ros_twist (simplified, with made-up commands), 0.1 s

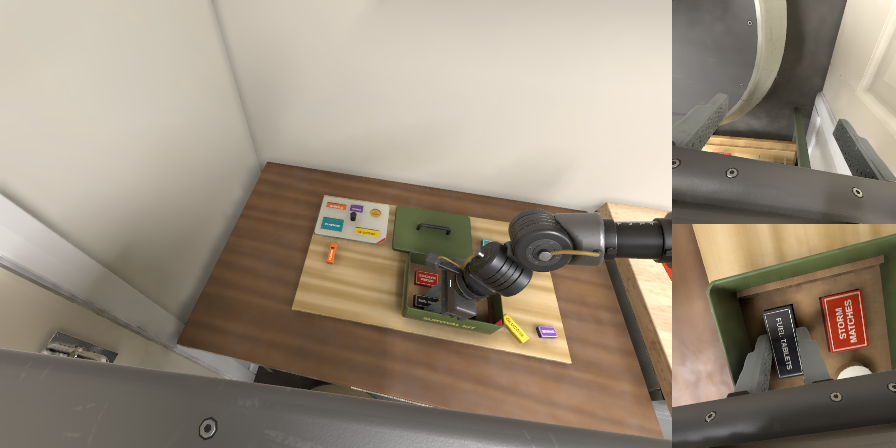R 391 -178 857, 3 32 -95, 100 -8 0, 27. L 72 274 425, 9 0 -100, 21 98 2, 110. Camera 122 8 1519, 57 7 -82, 12 -99 0

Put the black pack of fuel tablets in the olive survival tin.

right_twist: {linear: {x: 0.000, y: 0.000, z: 0.000}, angular: {x: 0.00, y: 0.00, z: 0.00}}
right_gripper: {position: 0.039}
left_twist: {linear: {x: 0.000, y: 0.000, z: 0.000}, angular: {x: 0.00, y: 0.00, z: 0.00}}
left_gripper: {position: 0.110}
